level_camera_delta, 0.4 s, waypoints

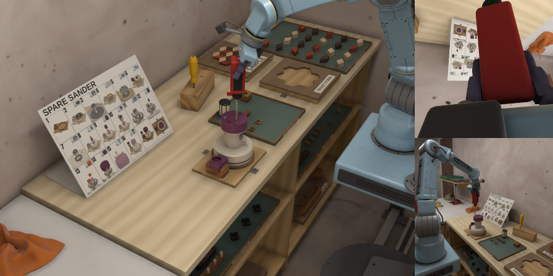R 77 779 1399, -43 90 -1, 1 0 -100, 41. Base. Camera 1948, -1 60 80, 100 1 0

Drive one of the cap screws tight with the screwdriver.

R498510500502500499491
